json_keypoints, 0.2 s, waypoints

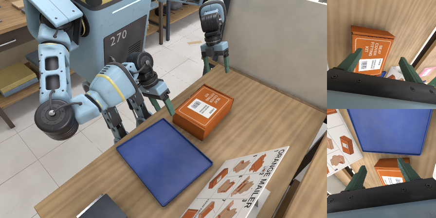R 395 -148 977, 45 7 -89, -89 16 -43, 76. L 450 195 984, 39 -13 -91, 91 -7 40, 90. Base. Camera 720 -615 1582, -40 56 -73, 82 58 0
{"right": {"points": [341.8, -156.4, 1084.2, 437.7, -155.6, 997.7, 352.7, -140.3, 956.5]}, "left": {"points": [403.1, 210.0, 1093.1, 500.2, 191.2, 1005.6, 399.3, 198.7, 961.6]}, "base": [0.0, 0.0, 0.000]}

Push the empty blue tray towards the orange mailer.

{"done": true}
